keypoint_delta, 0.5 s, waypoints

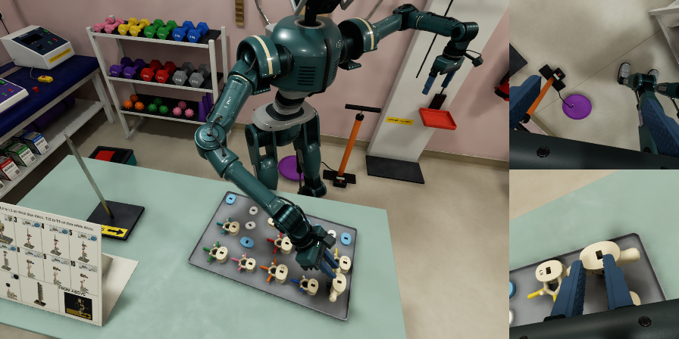R 233 731 353, 65 70 -29, -42 1 -91, 21. L 732 527 1015, 0 100 -1, -87 0 -49, 110. Base. Camera 840, 2 70 71, 100 -2 0

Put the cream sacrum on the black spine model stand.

R489562489501500512507499509 B500500500
